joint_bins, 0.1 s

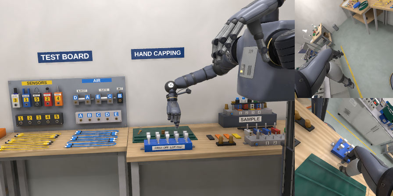R joints -25 73 6 94 101 -74 -97, 322 -478 96, -1 -17 -99, -3 99 -17, 1, tips 15 35 124, 16 57 126, 6 45 63, -10 42 57, -21 41 51. L joints 68 122 -30 139 112 -74 29, 291 365 485, 0 0 -100, -100 0 0, 96, tips 15 12 123, 21 -106 124, 4 -106 125, -13 -107 122, -28 -104 102. Torso joints 807. Base. Camera 539 986 505, -4 -99 -17, -100 4 -4

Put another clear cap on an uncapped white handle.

147 126 113 137 119 127 145 0 128 128 128 128 128 128 128 128 128 128 128 128 128 128 128 128 128 128 128 128 128 128 255 128 128 128 128 128 128 128 128 128 128 128 128 128 128 128 128 128 128 128
